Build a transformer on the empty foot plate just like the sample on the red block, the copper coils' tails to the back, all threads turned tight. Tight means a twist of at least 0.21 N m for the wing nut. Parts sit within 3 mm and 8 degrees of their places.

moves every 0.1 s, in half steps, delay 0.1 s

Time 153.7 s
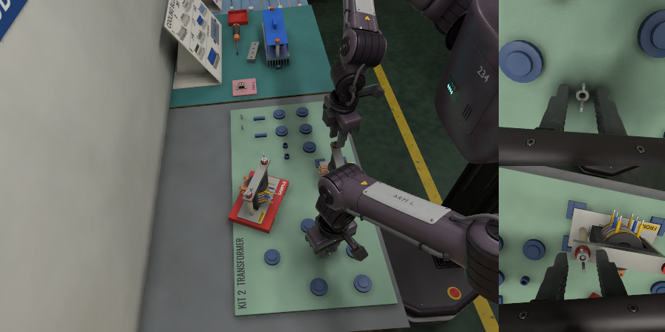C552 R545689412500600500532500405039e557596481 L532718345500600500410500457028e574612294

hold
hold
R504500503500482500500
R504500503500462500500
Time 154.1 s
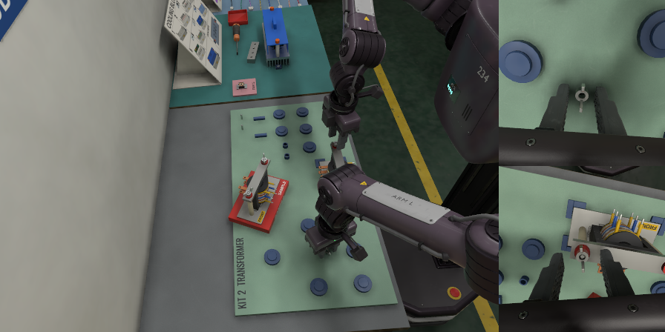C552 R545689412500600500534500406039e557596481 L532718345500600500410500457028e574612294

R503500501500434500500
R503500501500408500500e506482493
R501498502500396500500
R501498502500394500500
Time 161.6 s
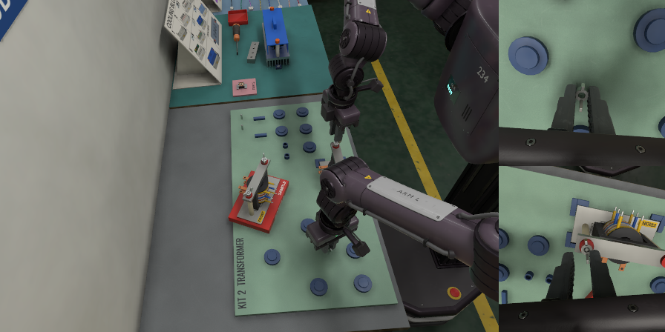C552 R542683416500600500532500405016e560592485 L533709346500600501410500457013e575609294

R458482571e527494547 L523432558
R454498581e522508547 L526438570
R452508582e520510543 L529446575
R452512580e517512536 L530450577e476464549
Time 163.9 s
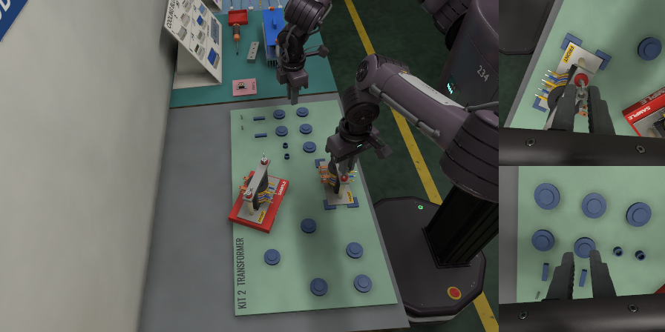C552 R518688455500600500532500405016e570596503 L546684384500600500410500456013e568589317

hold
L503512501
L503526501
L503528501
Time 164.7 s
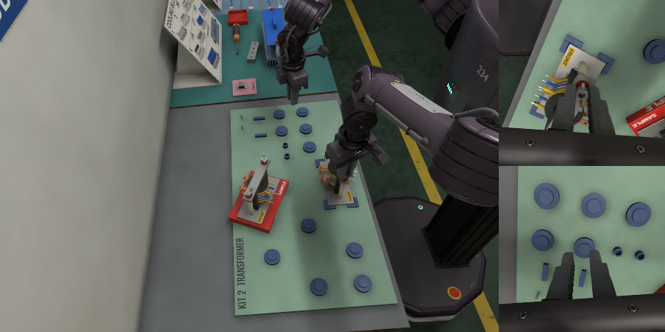C552 R518688455500600500532500405016e570596503 L546691384500600500410500456013e565593318

hold
L504500498
hold
L504500498500508500500
L504500498500546500500
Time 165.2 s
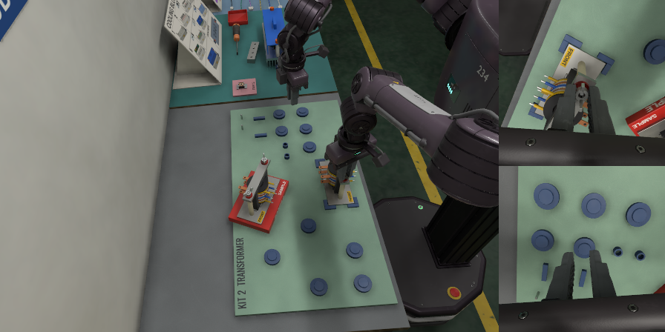C552 R518688455500600500532500405016e570596503 L546691384500600500409500458013e565593318

L504500498500588500500e505482511
L504500498500604500500
L504500498500606500500e509480514
L504500498500608500500
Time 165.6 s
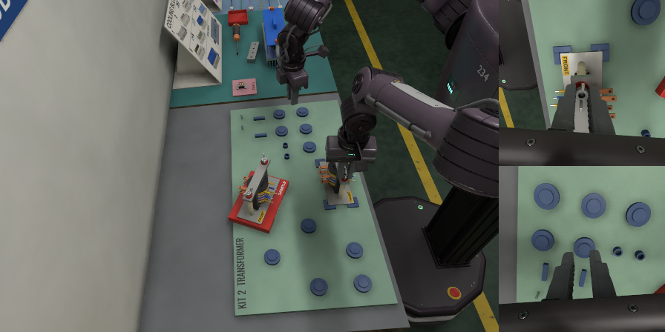C552 R518688455500600500532500405016e570596503 L546691384500600500404500529013e567589320

L504500498500610500500
L504500498500608500500e508478516
L504500498500608500500
L504500498501608502500
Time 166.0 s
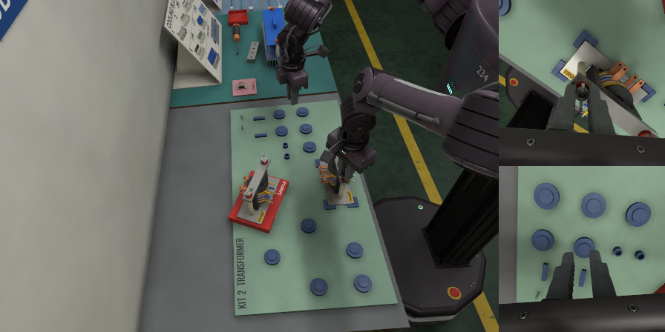C552 R518688455500600500532500405016e570596503 L546691384500600500457500590013e569584323

L504500498501608502500e510478517
L504500498500608500500
L504500498500608500500
L504500498500610500500e512480521
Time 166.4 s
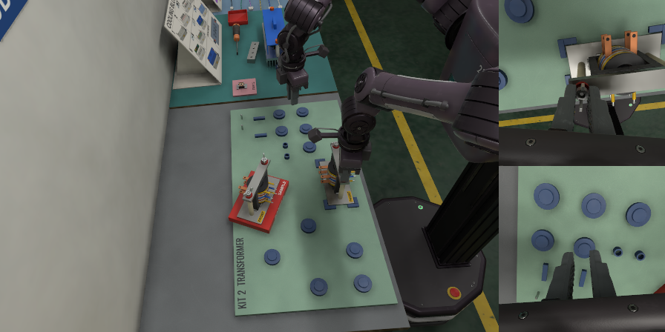C552 R518688455500600500532500405016e570596503 L546691384500600500537500593013e572579326

L504500498500610500500
L504500498500608500500e504490514
L504500498500608500500e499498507
L504500498500608500500e496504502
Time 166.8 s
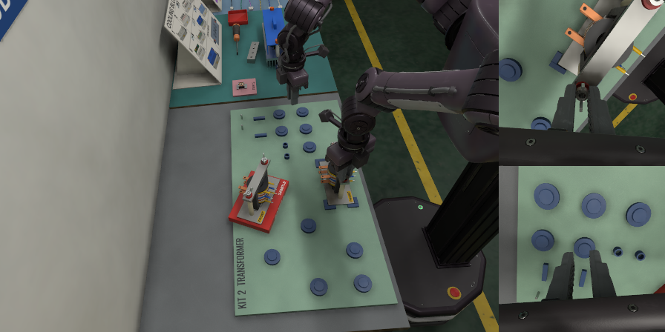C552 R518688455500600500532500405016e570596503 L546691384500600500594500534013e574576329

L504500498500608500500e496504502
L504500498500608500500
L504500498500608500500e497502504
L504500498500608500500e496506500
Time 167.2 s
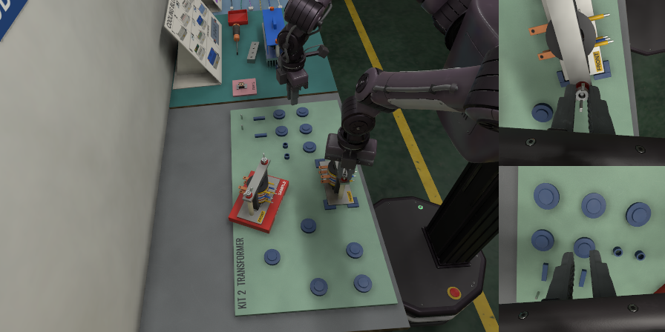C552 R518688455500600500532500405016e570596503 L546691384500600500589500454013e574575329

L504498498500608500500e495506498
L504498498500608500500
L504498498500600500527
L504498498500562500500
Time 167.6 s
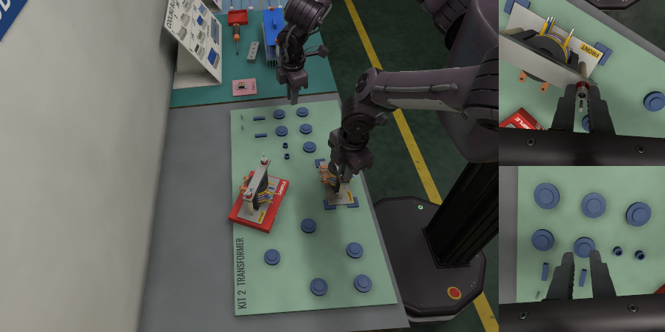C552 R518688455500600500532500405016e570596503 L546691384500600500529500404013e575574330

L504498498500522500500
hold
hold
hold
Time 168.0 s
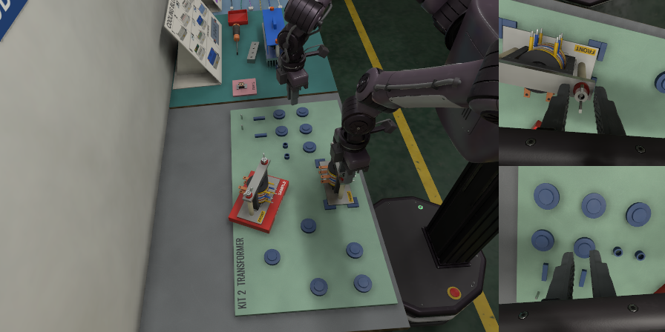C552 R518688455500600500532500405016e570596503 L547691384500600500519500402040e575574331

hold
hold
hold
hold
L502490499500484500500
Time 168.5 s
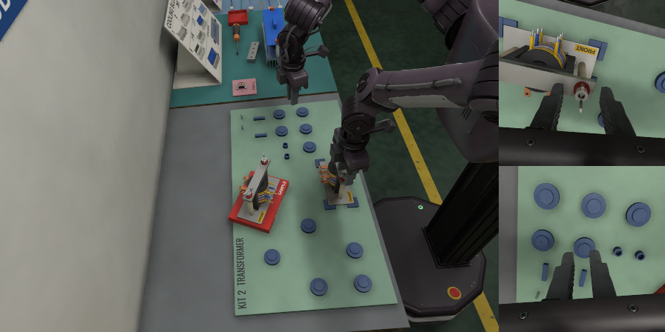C552 R518688455500600500532500405016e569596503 L546691384500600500519500402040e575574331

L502482499500462500500
L502486499500434500500
L504496498500410500500
L502500499500400500500
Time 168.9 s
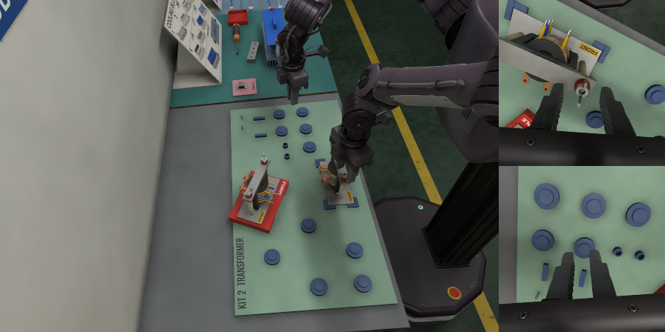C552 R518688455500600500532500405016e570596503 L546689384500600500555500416040e574576328

L502500499500398500500e487520486
L504500498501396502500
L504498498501396502500
L504498498500398500500
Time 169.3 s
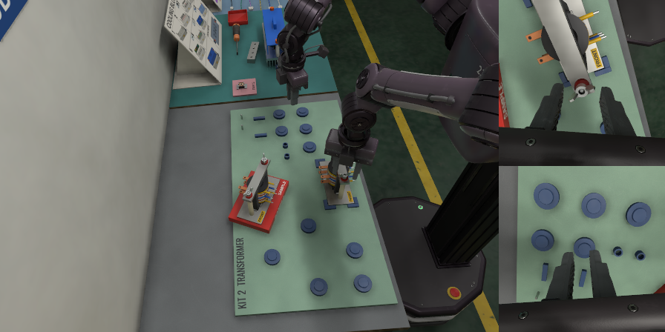C552 R518688455500600500532500405016e570596503 L547689384500600500598500480040e572580324

L502500499500398500500e488520493
L502500499500396500500
L502500499500396500500
L502498499500398500500
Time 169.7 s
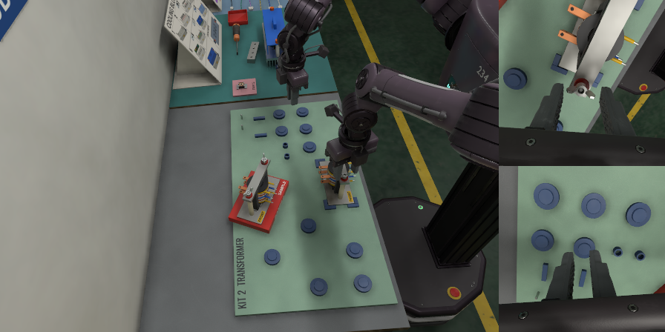C552 R518688455500600500532500405016e570596503 L547689384500600500583500555040e569585321

L501498497500398500500e489518492
L502500499501396502500
L502500499501396502500
L504500498500398500500e491518495
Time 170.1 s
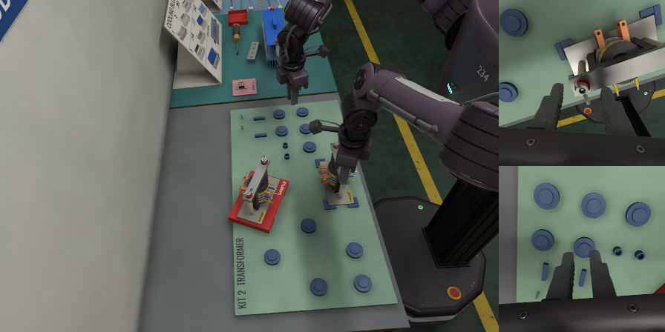C552 R518688455500600500532500405016e570596503 L547689384500600500519500598040e567590318

L502498499500398500500
L502498499500396500500
L502500499500396500500e491520495
L502500499500396500500
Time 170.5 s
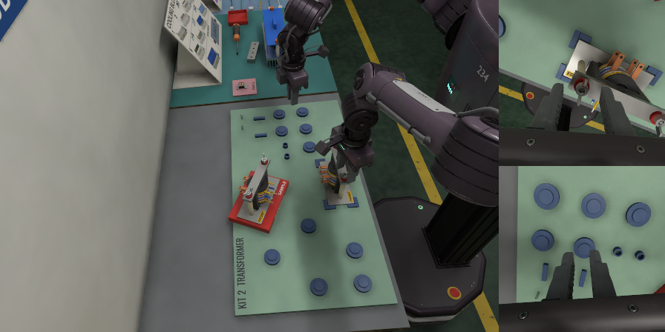C552 R518688455500600500532500405016e570596503 L546689384500600500443500582040e566594317

L502498499500398500500e495512498
L504498498500398500500e501494502
L504500498500396500500
L502500499500396500500e495510498
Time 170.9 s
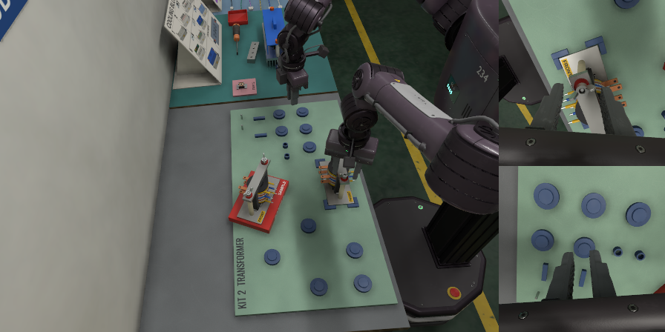C552 R518688455500600500532500405016e570596503 L546689384500600500402500518040e565595317

L502500499500398500500e500496504
L502498499500398500500e502494504
L502498499500396500460
L502498499500396500500e493516494
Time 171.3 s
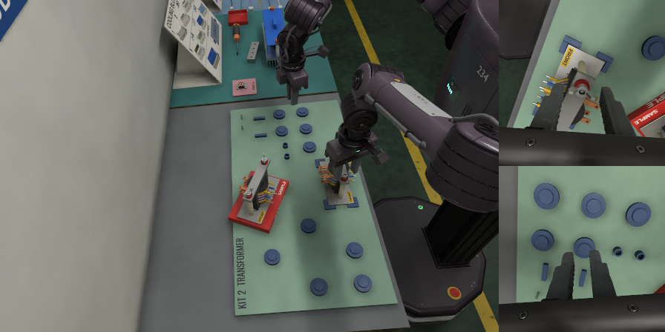C552 R518688455500600500532500405016e570596503 L546689384500600500418500443040e565595317

L501500497501404502500
L502500499501442502500
L504500498500488500500
L504498498500542500500
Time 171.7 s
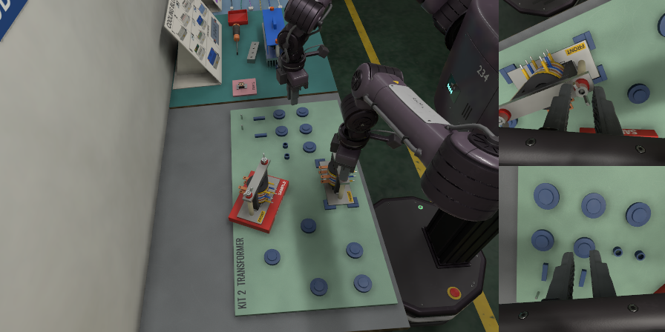C552 R518688455500600500532500405016e570596503 L546689384500600500461500408010e564598316

L502498499500588500500e505482506
L502498499500606500500
L502498499500608500500
L502498499500610500500e507480510
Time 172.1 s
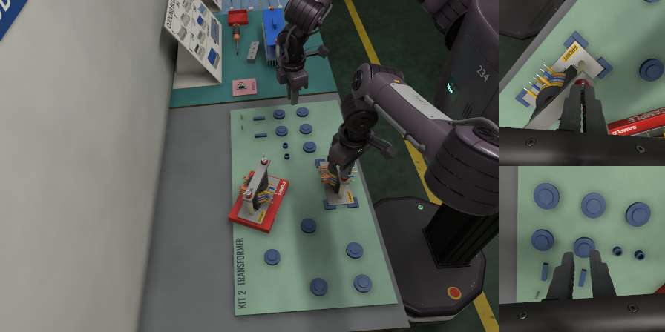C552 R518688455500600500532500405016e570596503 L546689384500600500413500450003e565594317

L503498501500610500500
L504498500500608500500e508478512
L504498500500608500500
L504498500500610500500
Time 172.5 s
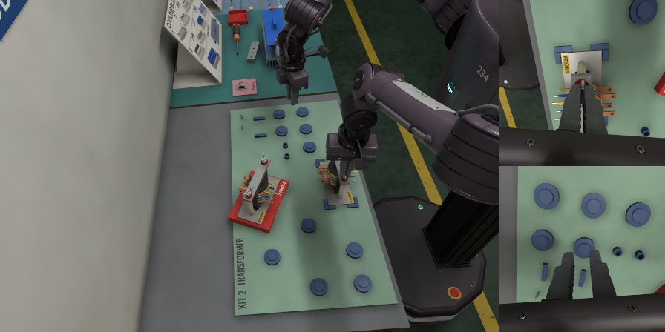C552 R518688455500600500532500405016e570596503 L546689384500600500405500530003e567589319

L504498500500610500500e508480512
L504498500500610500500
L504498500500608500500e510478513
L504498500500608500500
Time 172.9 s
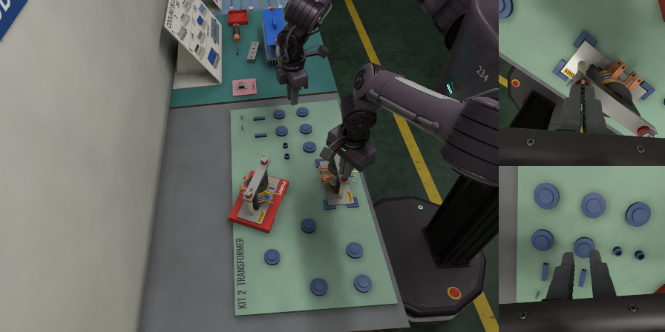C552 R518688455500600500532500405016e570596503 L546689384500600500459500591003e569585321

L504498500500610500500
L506498499500610500500e511478515
L505498497500608500500
L505498497500608500500
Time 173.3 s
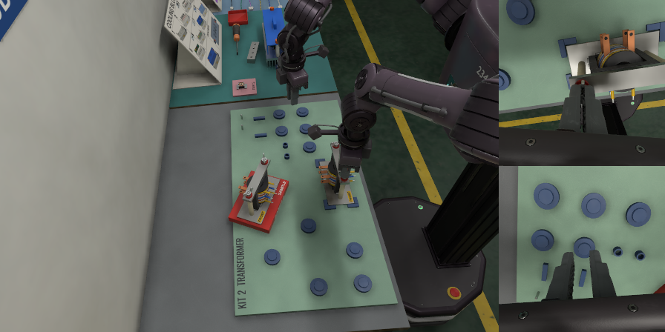C552 R518688455500600500532500405016e570596503 L546689384500600500540500592003e572580324

L505496497500608500500e511476519
L504496498500610500500
L504496498500610500500
L504496498500608500500
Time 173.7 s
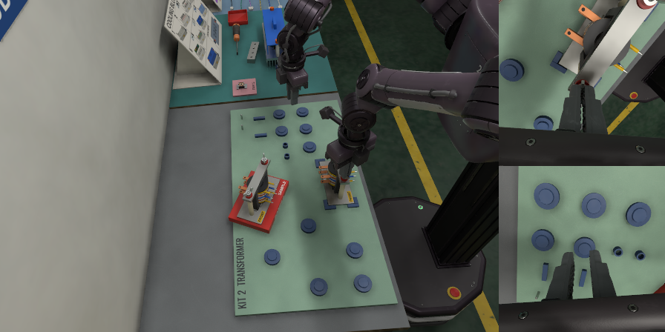C552 R518688455500600500532500405016e570596503 L546689384500600500595500532003e574575328

L504496498500608500500e506494508
L504496498500608500500
L504496498500610500500e498502501
L504496498500610500500
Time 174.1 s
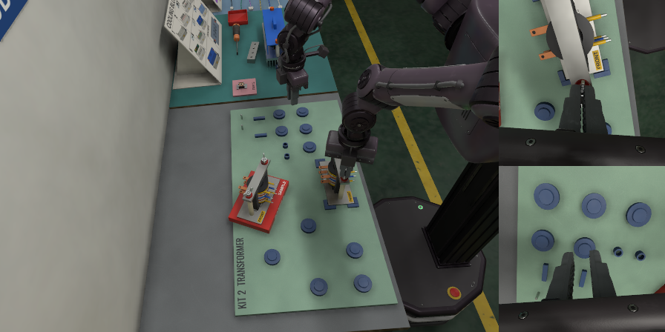C552 R518688455500600500532500405016e570596503 L546689384500600500588500452003e576574329

L504496498500608500500
L504496498500608500500
L502496499500602500537
L502496499500562500500
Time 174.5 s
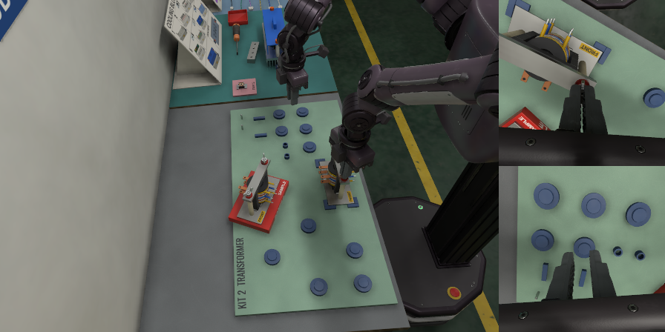C552 R518688455500600500532500405016e570596503 L546689384500600500524500403003e578571333

L502496499500522500500
hold
hold
hold
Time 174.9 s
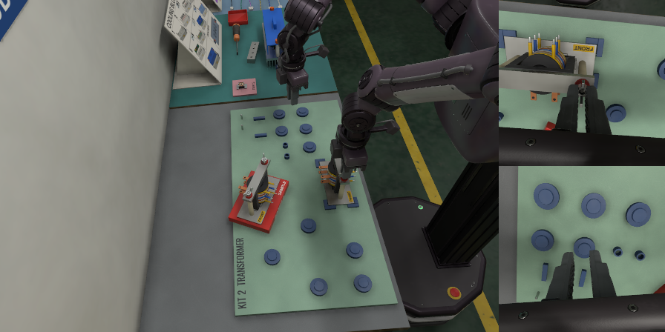C552 R518688455500600500532500405016e570596503 L546689384500600500505500400022e579570333

hold
hold
hold
hold
L504500498500484500500
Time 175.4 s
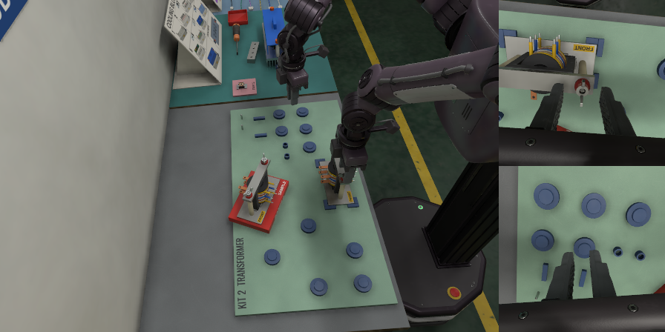C552 R518688455500600500532500405016e570596503 L546689384500600500505500400040e579570333

L503500496500462500500
L501500497500432500500
L502500499501408502500e485516487
L502500499500398500500
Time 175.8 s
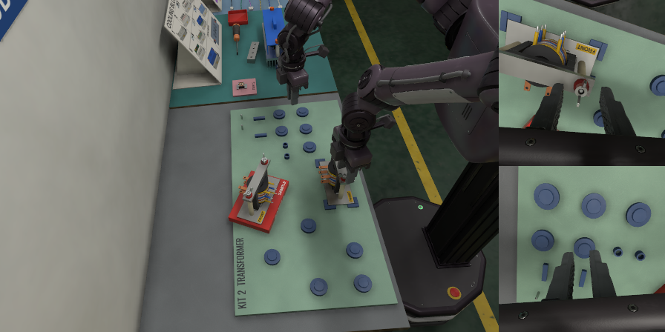C552 R518688455500600500532500405016e569596503 L546689384500600500543500410040e576573330

L504498498500396500500
L504498498500394500500
L504500498500394500500
L501500497500394500500e488520488
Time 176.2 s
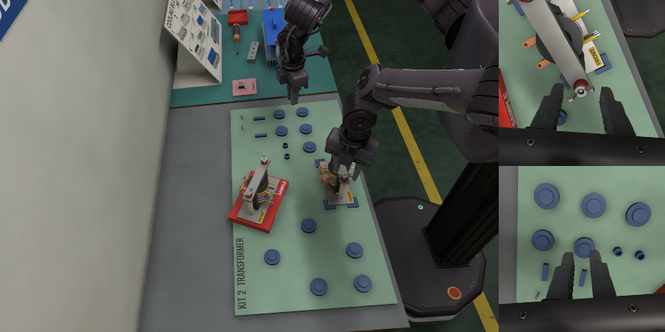C552 R518688455500600500532500405016e569596503 L547689384500600500595500468040e573578326

L501500497500396500500
L502498499500396500500
L502498499500394500500
L502500499500394500500
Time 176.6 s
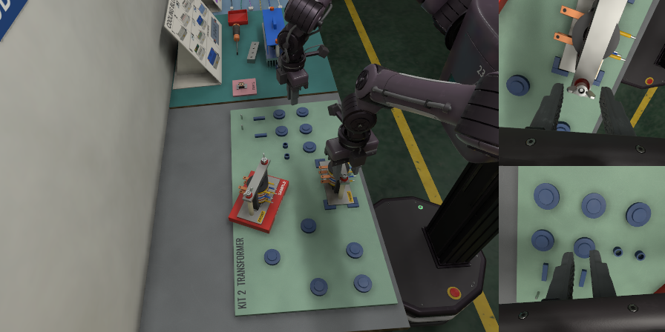C552 R518688455500600500532500405016e570596503 L547689384501600500589499547040e570582322

L502500499500396500500e489518492
L502498499500394500500
L504498498498394501500
L502498499498396501500
